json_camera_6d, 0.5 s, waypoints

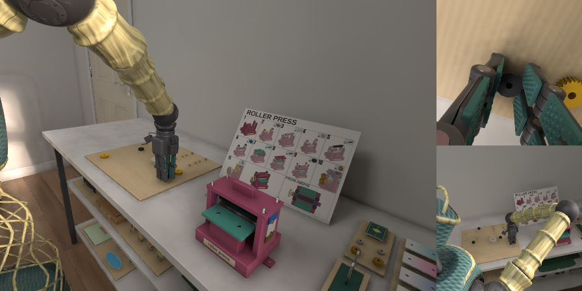R -194 106 851, -7 94 34, 61 -23 75, 22. Base. Camera 442, 7 -93 -35
{"arm": {"position": [-0.194, 0.106, 0.851], "rotation": [-0.785, -0.263, 0.560, 0.615, -0.228, 0.755], "gripper": 0.022}, "base": [0.000, 0.000, 0.000]}

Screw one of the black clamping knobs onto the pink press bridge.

{"arm": {"position": [-0.140, 0.057, 0.781], "rotation": [-0.785, -0.263, 0.561, 0.616, -0.228, 0.754], "gripper": 0.010}, "base": [0.000, 0.000, 0.000]}
